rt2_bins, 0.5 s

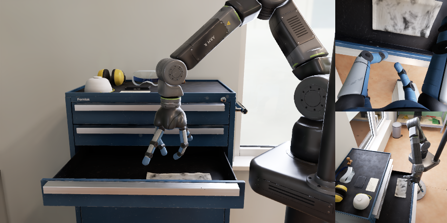R 352 260 161, 4 -2 -100, -98 -18 -4, 26, tips 0 -21 147, 115 0 129, 0 22 147, -114 0 129. Camera -220 805 476, 71 -67 -23, -68 -73 0

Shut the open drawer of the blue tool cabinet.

0 127 178 122 127 92 35 242 128 134 128 128 128 128 128 122 128 128 128 128
